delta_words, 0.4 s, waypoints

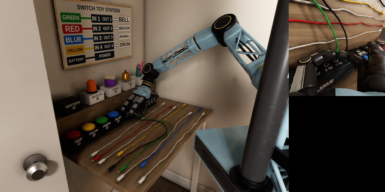R -48 493 998, -32 84 -44, -48 -55 -68, 3, tips 0 -15 159, 30 98 175, 0 11 161, -30 98 175. Base. Camera 528, 0 35 94, 100 0 0

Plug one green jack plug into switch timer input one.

R left 4 away 3 close 3t500524481i500498501m500463468r500497502 B500500500
